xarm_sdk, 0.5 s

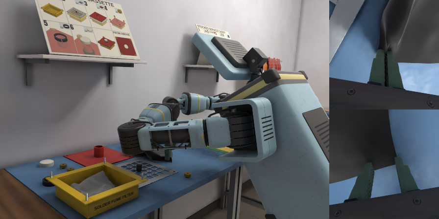R 599 -38 27, 0 -1 -100, 64 -77 1, 35. L 468 117 20, 0 0 -100, 41 -91 0, 2. Base. Camera -293 997 410, 66 -74 -15, -74 -67 4
right.set_servo_cartesian([598.7, -38.2, 27.5, 179.6, 0.2, 39.7])
right.set_gripper_position(272)
left.set_servo_cartesian([468.0, 117.1, 20.2, -179.9, 0.0, 24.2])
left.set_gripper_position(18)
base.move(0.0, 0.0, 0.0)

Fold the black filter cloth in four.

right.set_servo_cartesian([597.7, -36.6, 26.2, 179.6, 0.2, 41.2])
left.set_gripper_position(0)
base.move(-0.2, 0.0, 0.0)
